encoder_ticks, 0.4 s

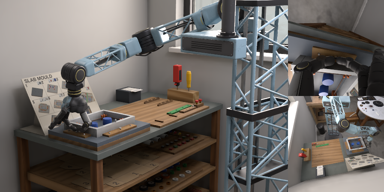R joints -12 109 80 85 -115 85 77, 503 567 920, 13 -9 -99, 90 42 8, 3, tips 0 -15 157, 30 117 164, 0 11 161, -30 116 164. Torso joints 826. Base. Camera -1216 1608 1543, 75 -63 -23, -64 -76 -1
1908,3289,2958,3014,739,3017,2921,3,0,-15,157,30,117,164,0,11,161,-30,116,164,826,0,0,2048

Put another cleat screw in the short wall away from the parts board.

1909,3290,2958,3015,739,3016,2922,11,0,-19,157,30,124,158,0,17,160,-30,125,158,826,0,0,2048
